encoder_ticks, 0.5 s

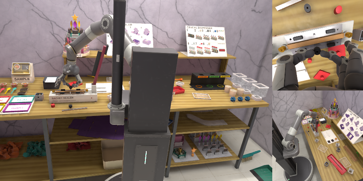R joints -41 45 11 83 -21 57 -47, 477 503 106, 0 9 -100, 9 99 9, 16, tips 0 -22 158, 30 95 176, 0 17 160, -30 96 176. Torso joints 733. Base. Camera -1008 149 739, 91 -8 -40, -6 -100 7
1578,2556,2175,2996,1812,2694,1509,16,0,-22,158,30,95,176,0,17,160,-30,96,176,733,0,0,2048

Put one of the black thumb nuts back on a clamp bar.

1577,2566,2175,3000,1813,2678,1515,1,0,-16,155,30,95,176,0,8,155,-30,95,176,733,0,0,2048
